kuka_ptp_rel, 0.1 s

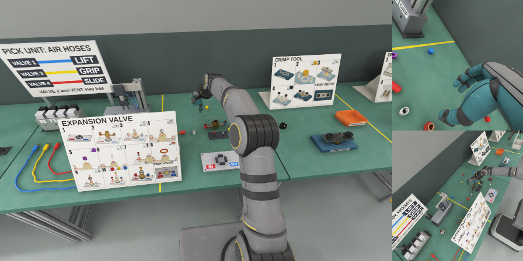R joints 2 41 9 64 5 39 -18, 661 73 163, 0 0 -100, 95 31 0, 43, tips 13 11 104, 18 67 105, 3 67 105. Torso joints 527. Base. Camera 20 150 679, 69 -8 -72, -11 -99 0

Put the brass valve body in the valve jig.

PTP_REL {A1 1.70, A2 1.07, A3 -0.44, A4 -0.60, A5 0.41, A6 -0.45, A7 -0.38}
GRIP(43.5)
